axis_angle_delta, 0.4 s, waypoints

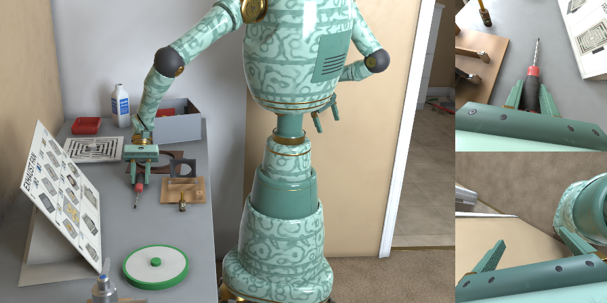R 12 -276 799, -29 -20 -93, -1 98 -21, 110. L 112 614 798, -53 47 -71, 66 75 0, 32. Base. Camera -1140 1448 1579, 65 -64 -41, -69 -72 2

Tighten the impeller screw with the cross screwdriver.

right position: 0.0 0.0 0.0
left position: 0.0 0.0 0.1; rotation: -0.44 -0.41 0.80 0.6; gripper: 5.2
base: 0.0 0.0 0.0
